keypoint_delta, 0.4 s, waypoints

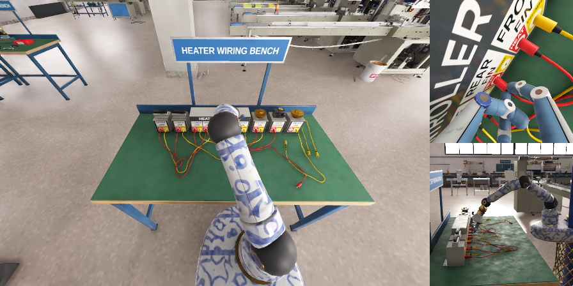R 89 659 696, 1 88 48, 1 48 -88, 24, tips 0 27 99, 8 14 145, -9 14 145. Base. Head 0 49. Camera 712, 0 75 66, 100 0 0

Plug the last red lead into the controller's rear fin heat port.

R501503499500505488500491517t500500500i493491496m508490495 B500500500
